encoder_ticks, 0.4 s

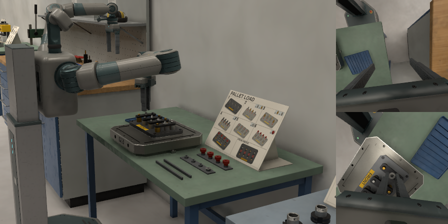R joints 104 37 -97 125 -80 85 -33, 474 -136 157, 0 0 -100, 86 50 0, 22. L joints -22 132 29 89 128 -91 18, 540 469 393, 0 0 -100, 0 100 0, 128. Torso joints 625. Base. Camera -513 -2217 703, 46 86 -24, 88 -47 0
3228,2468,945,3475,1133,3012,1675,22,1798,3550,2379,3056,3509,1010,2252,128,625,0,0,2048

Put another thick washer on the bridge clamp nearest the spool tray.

3228,2471,945,3476,1133,3013,1673,0,1798,3550,2379,3056,3509,1010,2252,128,625,0,0,2048
